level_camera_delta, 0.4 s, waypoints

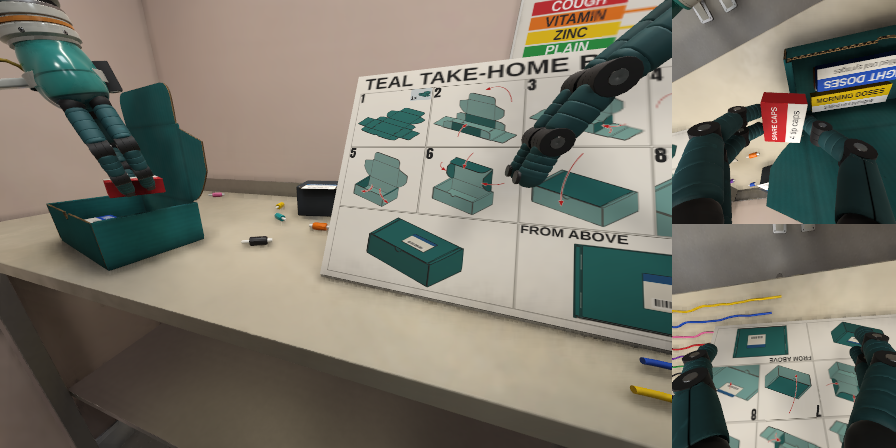R 209 14 130, 4 99 12, -92 -1 39, 126, tips 0 -83 141, 12 82 142, -12 81 142. L -281 40 312, 17 97 18, -72 0 69, 39, tips 0 27 145, 12 -29 146, -12 -28 146. Base. Head 22 19. Camera 161, 0 32 95, 100 0 0

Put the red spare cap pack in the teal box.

R500500500t500499500i500500500m500499500 L421506544500478500485t500492498i500506499m500509498 B500500500 E499500
